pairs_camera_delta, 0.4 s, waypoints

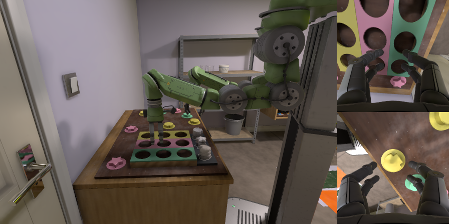R 174 4 1118, 3 95 32, -89 -12 43, 69, tips 19 -42 147, 18 42 147, -18 42 146, -18 -42 146. L -51 115 748, 3 94 33, 11 32 -94, 41, tips 19 29 146, 18 -29 147, -18 -30 147, -18 29 147. Base. Camera 456, -3 -95 -33

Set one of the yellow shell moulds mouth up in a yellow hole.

R: position x=-1 y=+49 z=+16 rotation rx=+0.7 ry=+1.0 rz=+0.4 grip=+1 thumb thumb_x=+0 thumb_y=+0 thumb_z=+0 index index_x=+0 index_y=+0 index_z=+0 middle middle_x=+0 middle_y=+0 middle_z=+0 ring ring_x=+0 ring_y=+0 ring_z=+0 | L: position x=+0 y=+0 z=-1 grip=-1 thumb thumb_x=+0 thumb_y=+0 thumb_z=+0 index index_x=+0 index_y=+0 index_z=+0 middle middle_x=+0 middle_y=+0 middle_z=+0 ring ring_x=+0 ring_y=+0 ring_z=+0 | base forward=+0 left=+0 turn_left=+0.0
